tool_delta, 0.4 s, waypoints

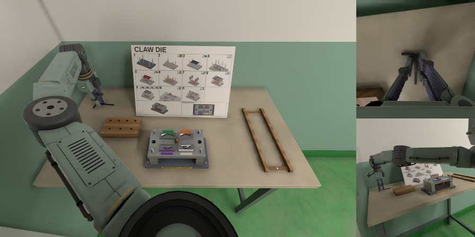R -392 527 567, 0 100 0, 11 0 99, 14. Base. Head 0 49. Camera 545, 0 76 66, 100 0 0

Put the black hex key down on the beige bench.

R500500455500500500501 B500500500
